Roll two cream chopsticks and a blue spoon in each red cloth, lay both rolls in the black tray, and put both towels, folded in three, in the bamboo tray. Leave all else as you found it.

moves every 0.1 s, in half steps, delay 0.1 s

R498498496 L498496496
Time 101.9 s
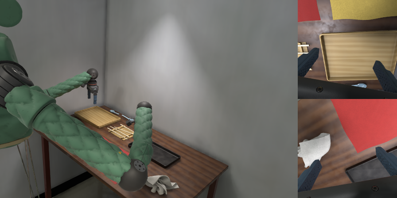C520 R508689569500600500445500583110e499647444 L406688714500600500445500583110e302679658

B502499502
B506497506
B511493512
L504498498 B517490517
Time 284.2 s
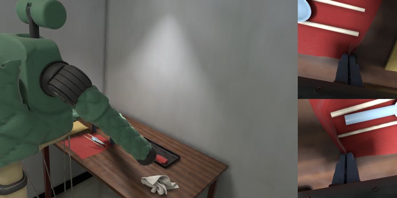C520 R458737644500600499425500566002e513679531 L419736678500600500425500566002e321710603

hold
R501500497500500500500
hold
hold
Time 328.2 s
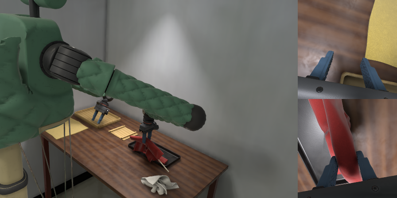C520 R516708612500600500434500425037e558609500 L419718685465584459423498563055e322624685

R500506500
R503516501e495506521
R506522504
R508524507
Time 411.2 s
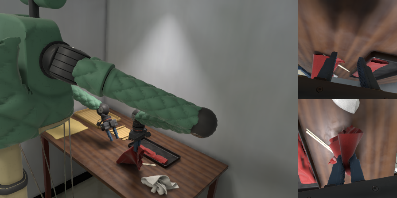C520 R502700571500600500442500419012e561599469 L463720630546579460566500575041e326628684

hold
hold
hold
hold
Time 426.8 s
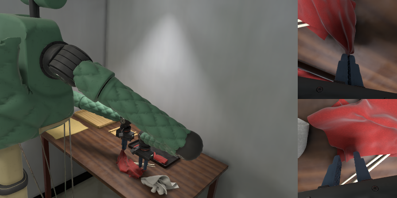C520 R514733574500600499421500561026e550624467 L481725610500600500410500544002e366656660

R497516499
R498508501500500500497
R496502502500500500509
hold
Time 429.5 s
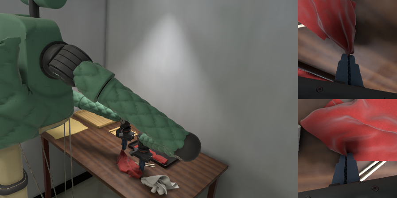C520 R512736575500600500422500562002e549626468 L481724610500600500410500544002e366656660

R500456491 L485482496500496500500
R500452491500502500500 L483478493500494500500
R498452492500504500500 L485476492500494500500
R496454491 L485474492500494500500
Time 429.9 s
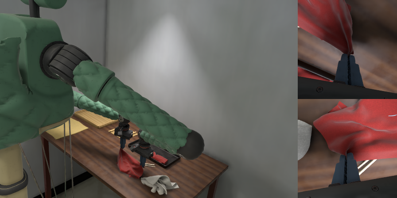C520 R513727574500600500423500564002e551621465 L478721609499600500408499540002e363656661

R494454492 L484472490500494500500
R491454491 L482470486500496500500e499494507
R492454488499502498500 L480466487500494500500
R489456487e509480496 L481464489500494500500
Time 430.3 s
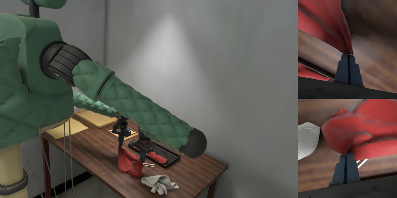C520 R512718572500600500424499565002e552617462 L475715607500600500407500536002e362655662

R488454486 L482462486501494502500
R490454485 L482462486501496502500
R488456486 L482462486500496500500
R489456487 L483460488500496500500
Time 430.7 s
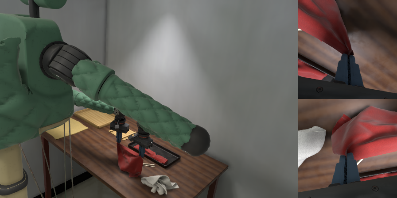C520 R510708569500600500424500566002e554613458 L472708604500600500405500532002e360655662

R489456487 L483458488501496502500
R488456486 L482458486e510490506
R488458486 L484458486501498502500e511490508
R489460487 L485458487
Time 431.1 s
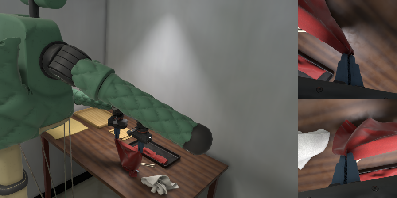C520 R507699567500600501424500566002e555609455 L469699601500600500404500529002e360654663

R489464487 L487464491500498500500
R493472490 L489470492
R495480494 L490478494
R497488495 L492486497501500502500
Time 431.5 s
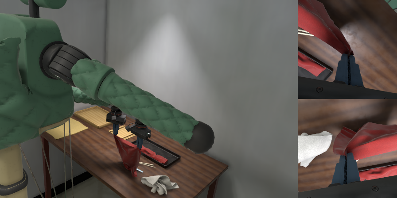C520 R505692565500600501424500565002e555606453 L467692599500600500404500528002e360653664

hold
hold
hold
hold
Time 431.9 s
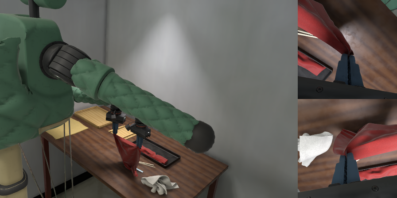C520 R505690564500600500424500565002e555606453 L467690598500600500404500528002e360653664

hold
hold
hold
hold
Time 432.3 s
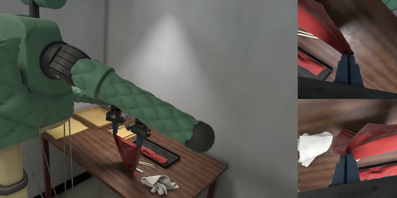C520 R505690564500600500424500565002e555606453 L467690598500600500404500528002e360653664

hold
R499490498 L496490500
R499478498 L496478500
R499466498 L493466499
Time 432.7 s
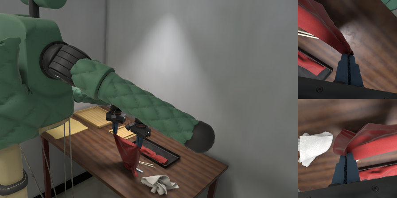C520 R505690564500600500424500565002e555605452 L467689598500600500404500528002e361653664

R498460496e509480505 L493460499e517484512
R500458496 L496456500e524466526
R500456496 L496454500e528450538
R498456496 L494458501e529442541
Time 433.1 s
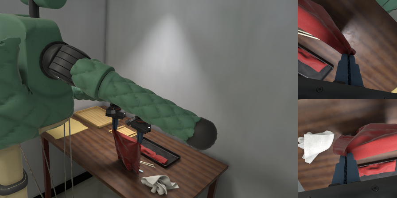C520 R505682564500600501424499566002e556601452 L466681598500600500404500528002e363649667

R496456497497502499500 L495456503e528442539
R496456497497504499500 L495456503501502502500e524452531
R496456496499504498500 L494454505501506502500e522448531
R495456494499506498500 L492456506501506502500e522440536
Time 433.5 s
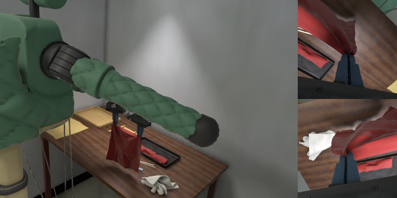C520 R505673564500600500425500567002e557598451 L466673598500600500404500528002e368638675

R493456495499506498500 L492456506500506500500e519450529
R493460495499506498500 L495460507500506500500e510466520
R493464495 L495464507501506502500e514460520
R493472495497504499500 L495472507e515454522
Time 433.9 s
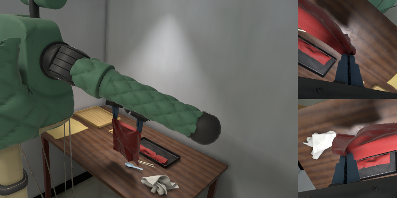C520 R503664563500600501428499570002e558595451 L466664599501600500405501532003e371628681

R496482497 L494480505501502502500e512460519
R499490498 L494488505501502502500e508476512
R499494498 L495494503
hold
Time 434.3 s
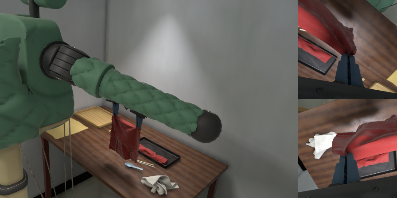C520 R502660563499600500429499571002e558594451 L465660600500600500406501534003e373621684

hold
hold
hold
hold
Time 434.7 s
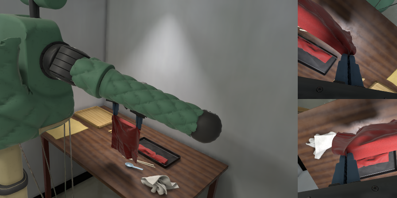C520 R502659563499600500429499571002e558594451 L466659600500600500406500534002e374621684

hold
hold
hold
hold
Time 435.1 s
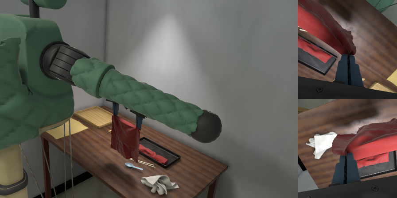C520 R502659563499600500429499571002e558594451 L466659600500600500406500534002e374621684

hold
hold
hold
hold
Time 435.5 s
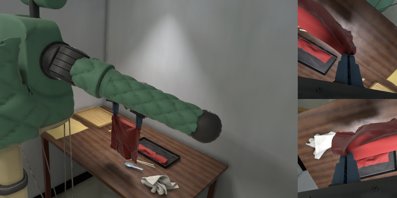C520 R502659563499600500429499571002e558594451 L466659600500600500406500534002e374621684

hold
R489498501500508500500 L495498516502508504500
R478496504501516502500 L493496530502516504500
R465494511501522502500 L492494542503522505500
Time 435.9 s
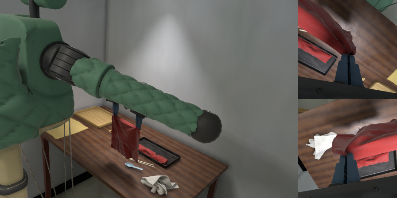C520 R501659563499600501431499573002e558594451 L466659601500600500407500536003e373620685

R455494513502526504500 L492494551505528506500
R449496514502530504500 L491496554505532506500
R449498514503530505500 L490496552505532506500
R448498517502526508500 L490496547504530509500
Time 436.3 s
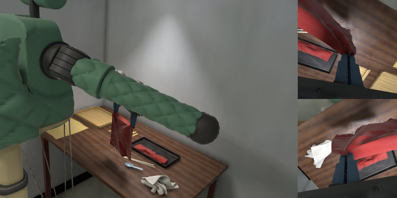C520 R492659566496600503446495584002e558599457 L465659610497600502416496554002e370614688

R446498518503524510500 L491496545506528513500
R446498518503524510500 L490498543504528513500
R446500518504522512500 L490500543504528513500
R444502521502522513500e495528536 L492500542504528513500e508464512
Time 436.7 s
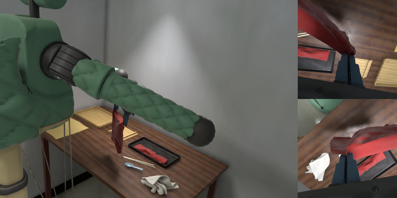C520 R481658571490599508464489593002e558606463 L464659619490599506430489570002e368608691

R442502522502522513500 L492500542505530515500e516446514
R440500523504522512500 L492500542505530515500e520434517
R440500523504522512500 L491500540504528513500e515448513
R438502524502520513500 L490500538504528513500e508470507
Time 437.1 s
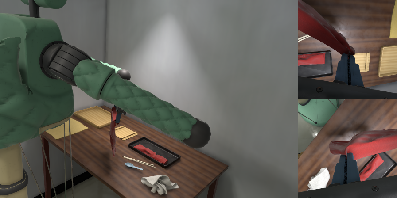C520 R470659576483598513481484597002e556612470 L462659627482598511447481583002e370598694

R436502525502520513500 L487500538504530513500e507472505
R436502525502522513500 L486500534506530513500e513454509
R435502526504522513500 L483500533506528513500e516442510
R435502527504520513500 L480500532504528513500e510456506
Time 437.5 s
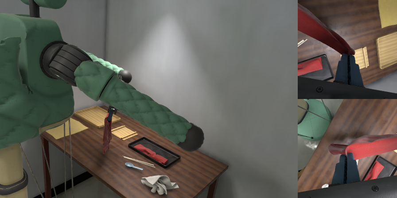C520 R457660583476595519499480598002e552622479 L460660634475595518468475591003e372590696

R435502527502518513500 L478500529504526513500e504470504
R432502529501518515500 L474502528503526514500e509460505
R433502531501516515500 L473502527502522517500e513452505
R432502534501514515500 L473500527502520517500e513460503
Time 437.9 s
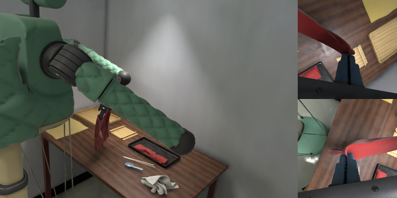C520 R444660590470592526516478596002e547633488 L456661640470592525489471595002e373581697

R428504535502514517500 L473500527502522517500e508470503
R428504535502516517500 L472502525500522518500e510466502
R427502538502516517500 L473500527500520518500e515456499
R429502537501514515500 L473502527502520517500e512462501
